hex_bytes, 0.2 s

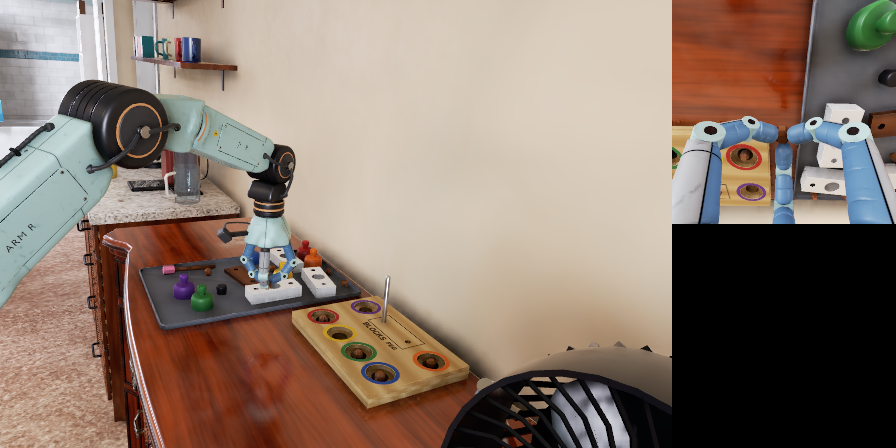R -114 436 954, 0 100 0, 1 0 100, 12, tips 0 -16 132, 11 6 132, -12 7 132. Base. Camera 1480, 2 30 95, 100 -6 0

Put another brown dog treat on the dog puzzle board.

57F6B3801800800800FFF800800800800800800800800800800800800
